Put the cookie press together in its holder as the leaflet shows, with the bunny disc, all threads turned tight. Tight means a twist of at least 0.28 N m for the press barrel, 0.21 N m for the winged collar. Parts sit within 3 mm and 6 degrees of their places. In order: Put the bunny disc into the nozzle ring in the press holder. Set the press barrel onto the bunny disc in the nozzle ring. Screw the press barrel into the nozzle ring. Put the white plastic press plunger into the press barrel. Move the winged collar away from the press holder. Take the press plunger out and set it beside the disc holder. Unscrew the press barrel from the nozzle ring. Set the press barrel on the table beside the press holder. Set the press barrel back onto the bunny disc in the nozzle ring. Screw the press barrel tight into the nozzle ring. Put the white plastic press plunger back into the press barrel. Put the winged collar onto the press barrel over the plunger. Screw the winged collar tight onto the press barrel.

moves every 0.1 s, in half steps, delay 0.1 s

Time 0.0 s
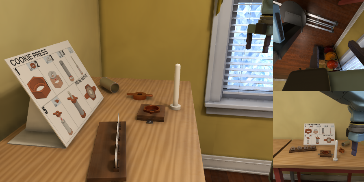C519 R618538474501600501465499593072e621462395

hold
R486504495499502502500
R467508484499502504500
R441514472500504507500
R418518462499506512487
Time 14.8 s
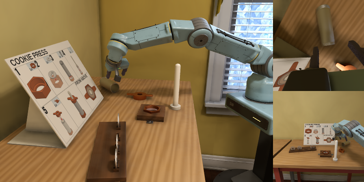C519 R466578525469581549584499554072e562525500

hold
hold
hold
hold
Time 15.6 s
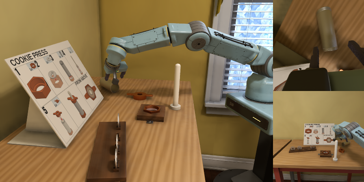C519 R464585527468581549585500553065e560529501

R490548520
R493544520500500500493
R499532517
R503518515
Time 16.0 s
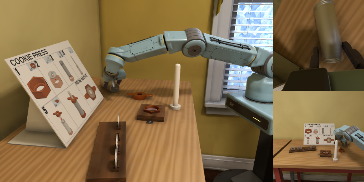C519 R462594531469581549585500553057e558534503

R504508511
hold
R500500500
R500498500500500500460
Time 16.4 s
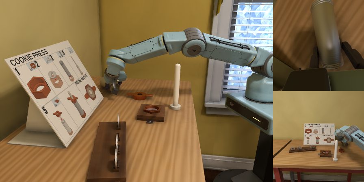C519 R463595533469581549585500553057e558534503

R500500500500500500460
R500500500500500500460
R500500500500500500490
R500500500500500500490
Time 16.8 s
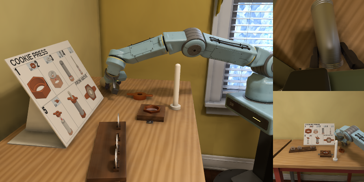C519 R463595533469581549585500553050e558534503

R500500500500500500490
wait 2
R501480498501498498500
R506460492504490495500
R529452472512468484500
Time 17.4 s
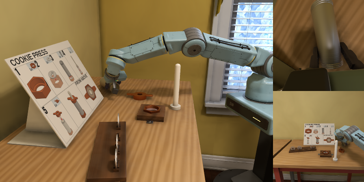C519 R463594533469581549584500554050e558533503

R552458452522444474500
R567458438528428466500
R573456438533420460500
R573452438536416460500
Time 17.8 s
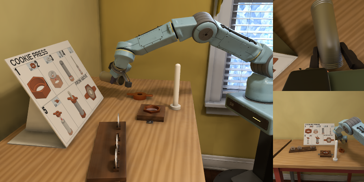C519 R475583522463580548549473583050e572510494

R571448441538416461500
R569444447539418462500
R565444449539418462500
R561444451541418463500
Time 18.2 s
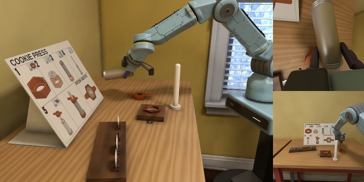C519 R488573510457578545489446583050e583496492

R556446453545418464500
R552452452547418465500
R546460450546420467500
R543468447548418466500
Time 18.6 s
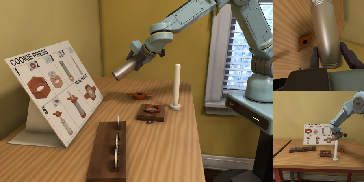C519 R500561499451576542432436537050e596484494

R539478446550418468500
R534492443553420470500
R532506442555422471500
R529524436555426471500
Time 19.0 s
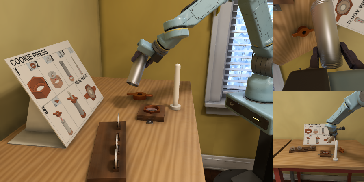C519 R510556486444573538419460457050e605478493

R526534437551430473500
R521536446541442479500
R515530461529458485500
R507516480516478492500
